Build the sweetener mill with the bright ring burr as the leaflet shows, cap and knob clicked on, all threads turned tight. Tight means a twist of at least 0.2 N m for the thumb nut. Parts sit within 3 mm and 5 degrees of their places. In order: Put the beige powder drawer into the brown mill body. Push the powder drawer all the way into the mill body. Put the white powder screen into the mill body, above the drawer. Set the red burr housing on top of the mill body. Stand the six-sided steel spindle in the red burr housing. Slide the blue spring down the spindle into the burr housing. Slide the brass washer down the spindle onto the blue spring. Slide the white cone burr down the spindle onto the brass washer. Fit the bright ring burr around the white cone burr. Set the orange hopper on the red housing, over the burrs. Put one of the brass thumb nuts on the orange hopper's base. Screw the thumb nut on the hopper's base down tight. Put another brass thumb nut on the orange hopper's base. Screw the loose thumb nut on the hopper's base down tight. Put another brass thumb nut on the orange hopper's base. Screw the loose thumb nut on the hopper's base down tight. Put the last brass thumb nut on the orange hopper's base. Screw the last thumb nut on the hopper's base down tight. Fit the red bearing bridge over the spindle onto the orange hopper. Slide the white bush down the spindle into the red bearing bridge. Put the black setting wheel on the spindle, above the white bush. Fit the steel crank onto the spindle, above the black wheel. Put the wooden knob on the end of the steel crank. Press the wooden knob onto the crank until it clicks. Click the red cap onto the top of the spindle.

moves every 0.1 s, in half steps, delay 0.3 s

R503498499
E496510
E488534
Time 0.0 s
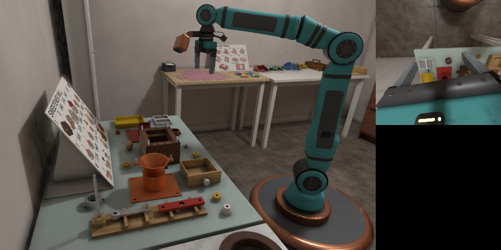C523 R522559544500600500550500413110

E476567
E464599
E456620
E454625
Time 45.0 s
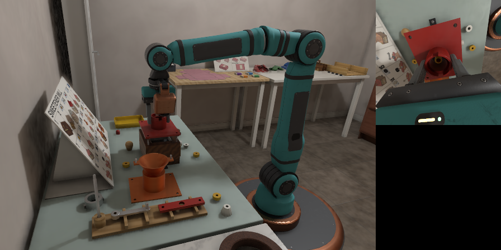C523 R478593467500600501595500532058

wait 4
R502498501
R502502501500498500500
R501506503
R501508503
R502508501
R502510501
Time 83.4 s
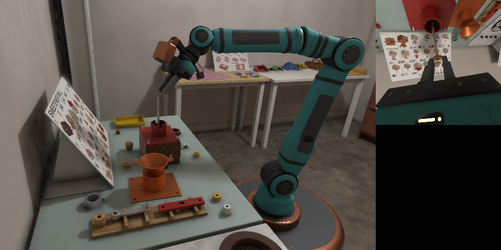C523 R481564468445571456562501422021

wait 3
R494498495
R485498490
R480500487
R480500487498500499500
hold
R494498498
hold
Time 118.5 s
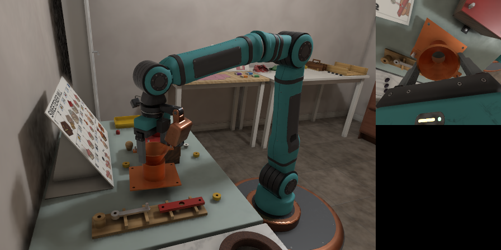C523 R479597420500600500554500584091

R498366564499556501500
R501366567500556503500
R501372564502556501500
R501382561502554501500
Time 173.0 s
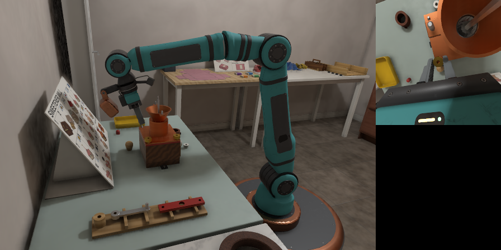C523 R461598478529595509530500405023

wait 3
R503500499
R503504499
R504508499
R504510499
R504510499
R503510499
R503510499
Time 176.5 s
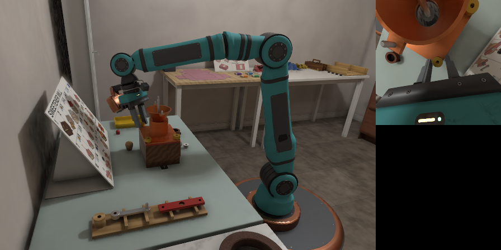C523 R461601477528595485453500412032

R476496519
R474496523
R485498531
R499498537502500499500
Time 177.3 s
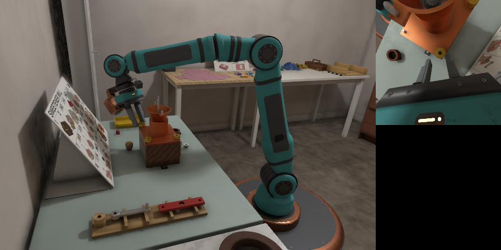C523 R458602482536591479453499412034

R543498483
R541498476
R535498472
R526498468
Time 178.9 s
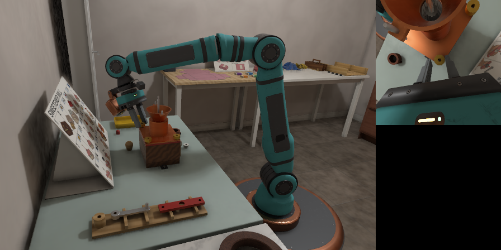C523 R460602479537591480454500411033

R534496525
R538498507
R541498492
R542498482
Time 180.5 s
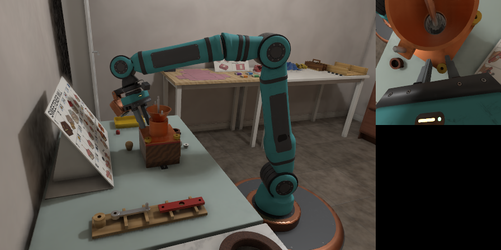C523 R465601477537591480454500411033

R510498477
R541496470
R548496479
R530496498
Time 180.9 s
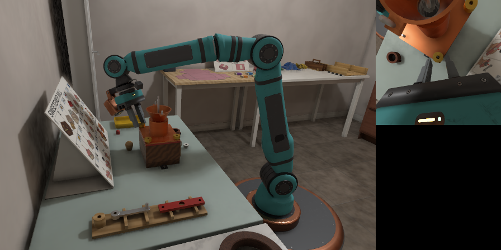C523 R459602479537591480454500411028

R490498519
R461498529
R456498516
R476498497
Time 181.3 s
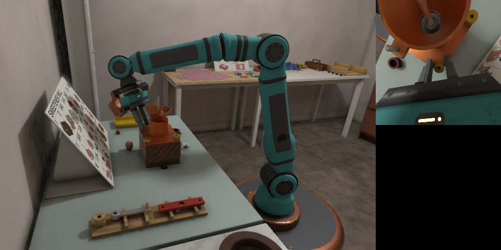C523 R465601476537591481454500411028

R515496476
R545498470
R548498479
R530496498
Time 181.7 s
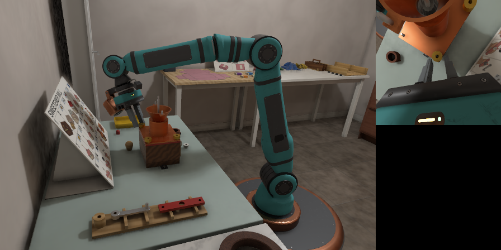C523 R458602479538591480454500411028

R490496519
R461498529
R458498515
R478498496
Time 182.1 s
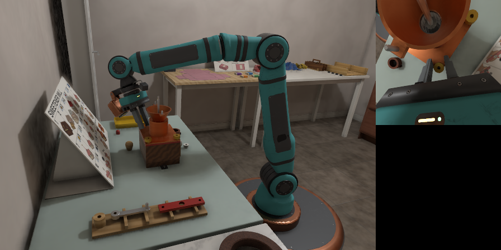C523 R465601476537591480454500411028

R517496476
R542498471501496502504
R532496483499480503500
R506496504498462501500
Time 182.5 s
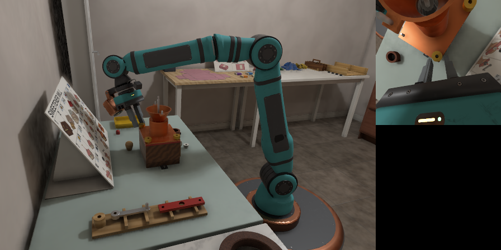C523 R458601478538591480454500411030

R491498513499450498500
R491500510500450500500
R501496502500464500500
hold
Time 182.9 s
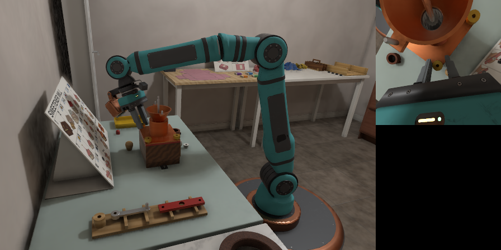C523 R463601476538591484463499407032

hold
hold
R502498500500500500481
hold
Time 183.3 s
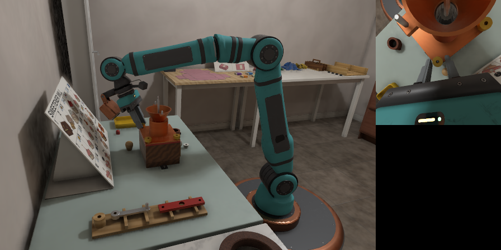C523 R461601477542591494486499401032

hold
hold
R502498498500502500500
R502498498500516500500
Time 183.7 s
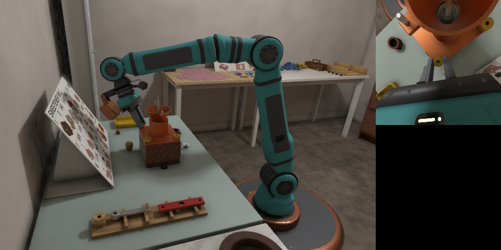C523 R461601478542591494487499401023

R502498498500530500500
R502498498500544500500
R502498498500552500500
R501498498500558500500
R501498497500562500500
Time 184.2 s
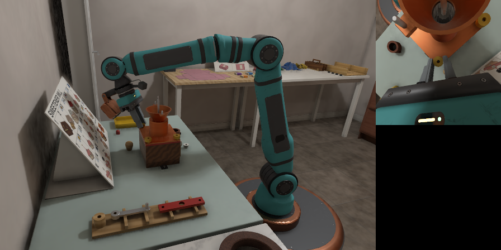C523 R461601478541591489476499403023

R501498497500564500500
R501498497500566500500
R500498497500564500500
R502498496500564500500
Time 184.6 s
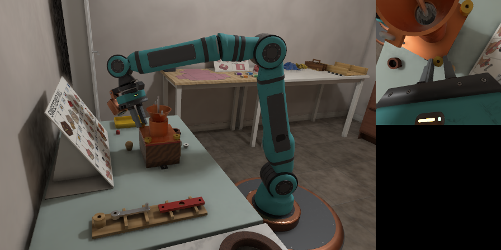C523 R461601477533591474439499421023

R501498496500562500500
R501498498500558500500
R501498498500552500500
R501498498500546500500
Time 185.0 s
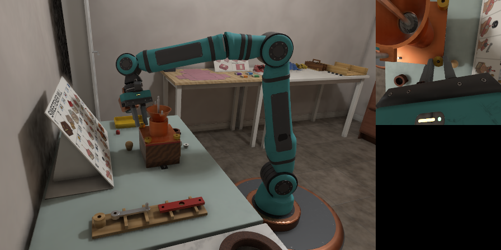C523 R461601477522591464416499446023

R503498499500500500500
hold
hold
hold
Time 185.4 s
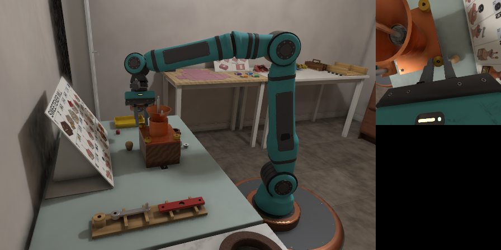C523 R461601477511591459404499473024

hold
R502498501499498502511
hold
hold
hold
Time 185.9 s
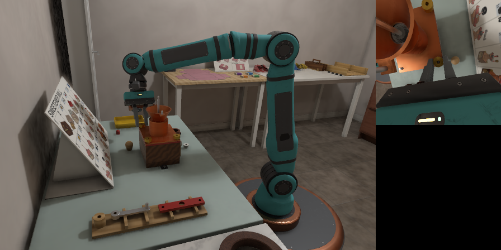C523 R461601477515590460406500466023

hold
R501484504
R497466514
R492450523
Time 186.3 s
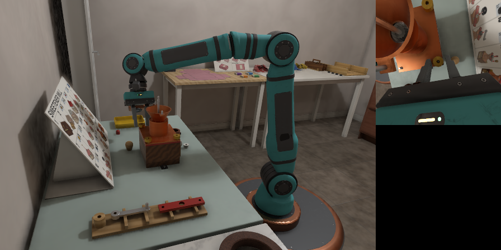C523 R461602477514590460406500466034

R486444531
R470458542500502500500
R450480554500506500503
R427502571500510500500
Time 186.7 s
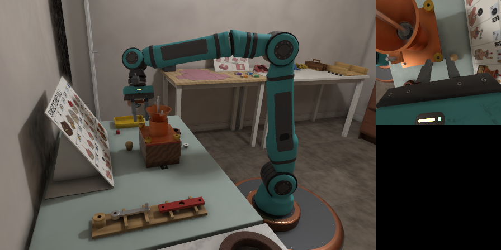C523 R459595481514590460406499466034

R411512583500512500504
R400514591500514500500
R393516588502514501503
R387516582502514501500
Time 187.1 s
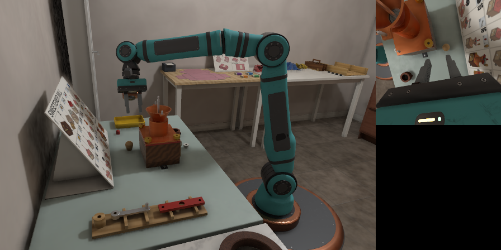C523 R450593491513590459405499469041

R381516574501516502500
R377518567500516502500
R375522565500516502500
R375530556500514500500
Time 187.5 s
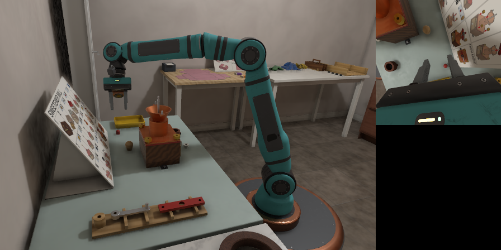C523 R430596506509591459403500478044

R377540543500514500500
R376546531500514502500
R374550525500514502500
R373550521500512502500
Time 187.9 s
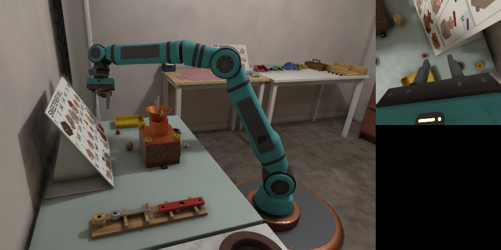C523 R407601518506591458401500487044

R376550518500512502500
R401548514500510502500
R434542509500508502500
R468530503
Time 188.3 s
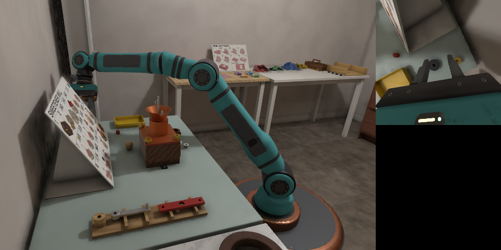C523 R384610522502591458400500495044

R488514500
hold
hold
R502496500
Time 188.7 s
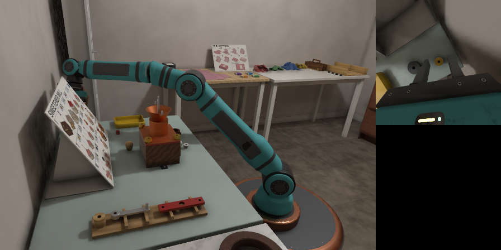C523 R372618524500591457400499499044

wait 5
R506502502500500498500
R510510506
R510524506
R508532502500500498500
R504534500
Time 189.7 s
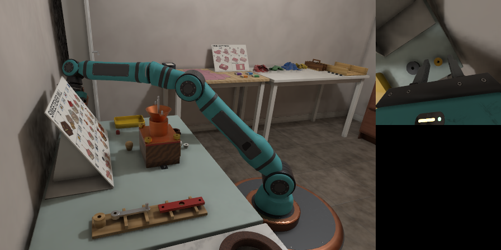C523 R372618524500591457400499499044

R502528498
R502516500
hold
hold
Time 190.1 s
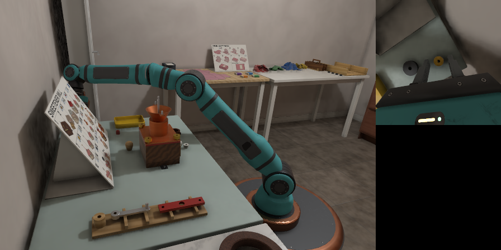C523 R373624525501590457400501499044

R504496500502500502469
hold
R504496498500500500500
hold
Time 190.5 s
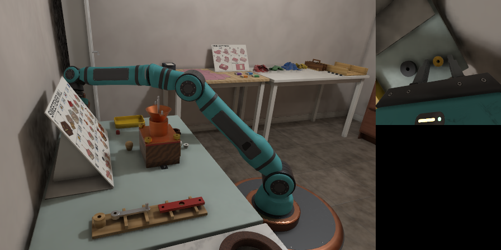C523 R373626525501590457400501499044

hold
hold
R504478500
R512460498
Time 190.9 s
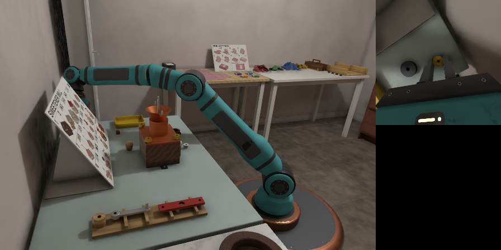C523 R373626525501591458400501499023

R536450496500496502500
R564454493500494500500
R598458490500490500500
R624460487500488500500
R641460486500486500500
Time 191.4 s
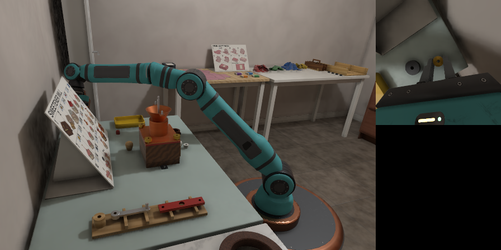C523 R375621525501591458400500498023

R645460485502486500500
R644462480502484500500
R641464474502484500500
R639462467500484498500
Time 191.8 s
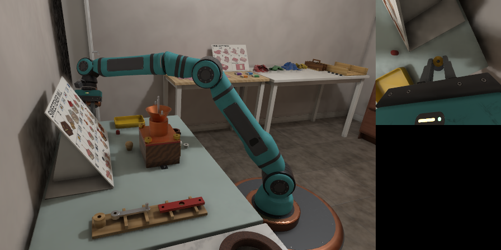C523 R395615523503590457400500492023

R640462461500484498500
R638462455500484498500
R636462450500484500500
R633462446500486500500
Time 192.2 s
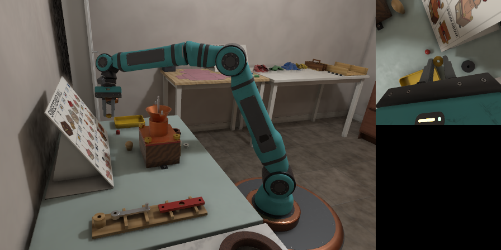C523 R423608518508591458402500482023

R630462442500486500500
R628462433501484498500
R626462427501484498500
R623462424501484498500
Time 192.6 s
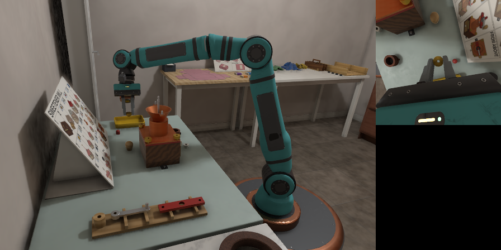C523 R447602509511591459404500473023

R620464423500486500500
R609474432498488499500
R593486440498490499500
R563506459498492499500
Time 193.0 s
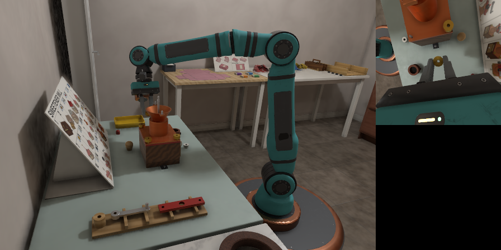C523 R466597497515591461406500465023

R537518475
R517518488
hold
hold
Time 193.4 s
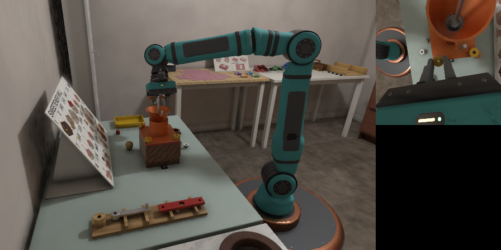C523 R483594487518591462409500459023

hold
hold
hold
hold
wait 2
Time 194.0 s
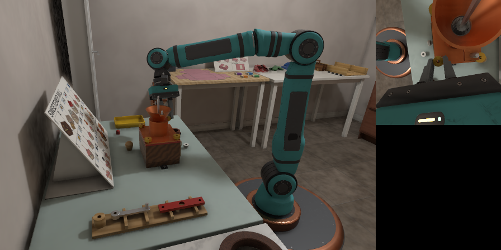C523 R485597485518590461409500458023

hold
R502502501
R501506503501500503500
R501510503
R504510502
R503512499
R503512499
R503510499
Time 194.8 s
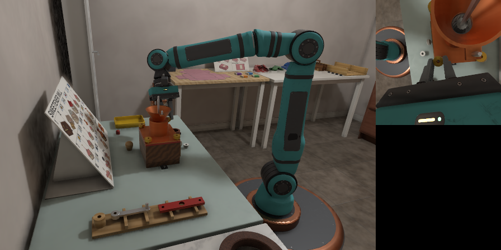C523 R485598486517591462409500458023

R503506499
hold
hold
R502500501500524500500
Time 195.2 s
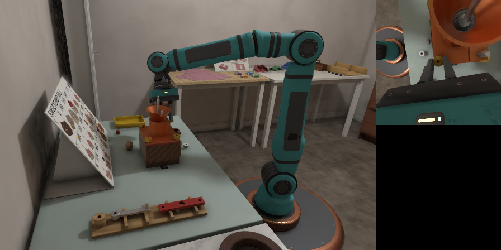C523 R485601486517591462409499458023

R502498501500548500500
R500498500500566500500
R502498501500568500500
R502498500500568500500
R502498500500570500500
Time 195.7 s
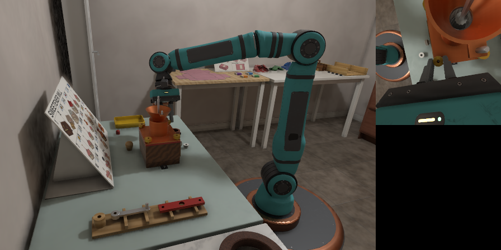C523 R485601486512591460405499469023

R502498500500570500500
R502498500500566500500
R502498500500544500500
R502498499500522500510
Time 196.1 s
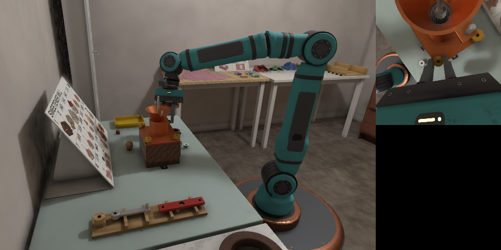C523 R485601486494591458401499512023

R502498499500506500509
hold
hold
hold
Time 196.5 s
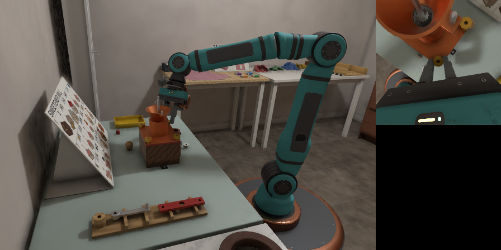C523 R485601486482591462409499541033

R501500488499500498500
R500502480
R507502490
R517500512
R522498529
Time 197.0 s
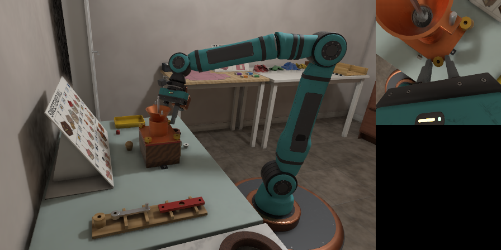C523 R485601485482591462409500542032

R526498532
R533498520
R540498506
R541498490
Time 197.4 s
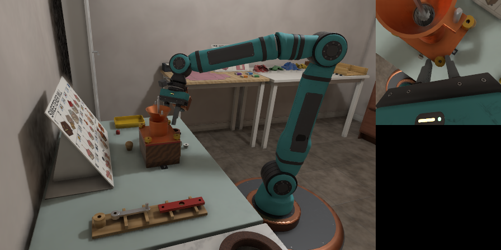C523 R486601486482591462409500542033

R536498474
R519500465
R502498462
R489498459
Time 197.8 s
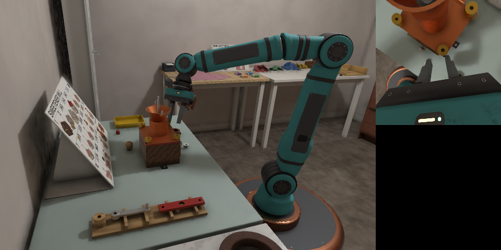C523 R492601489482591462409499543033

R481498460
R478498466
R473498475
R467498491
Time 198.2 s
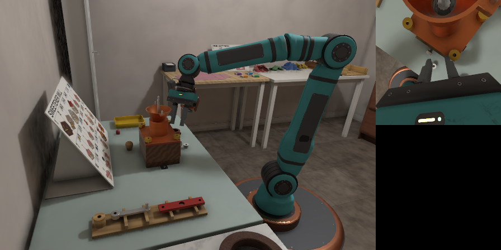C523 R494601482483591462409500542031

R463498506
R470498520
R478498530
R493498538
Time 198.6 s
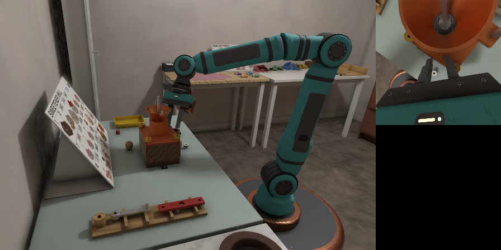C523 R489601477483591462409500542032

R509498544
R520498544
R524498538
R528498527
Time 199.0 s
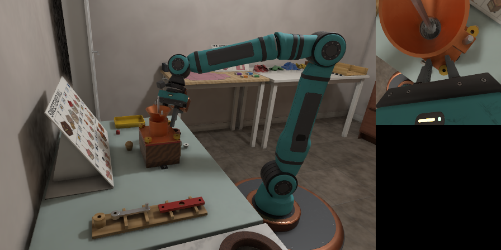C523 R484601480482591461409500541033

R533498515
R542498500
R542498485
R528498471
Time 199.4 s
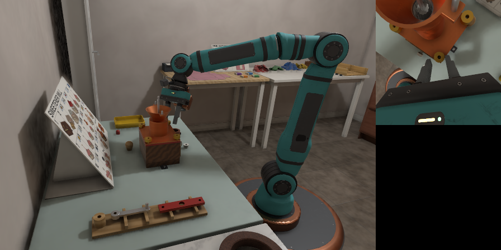C523 R487601488482590461409500542034

R513498465
R497498461
R488498459
R480498461
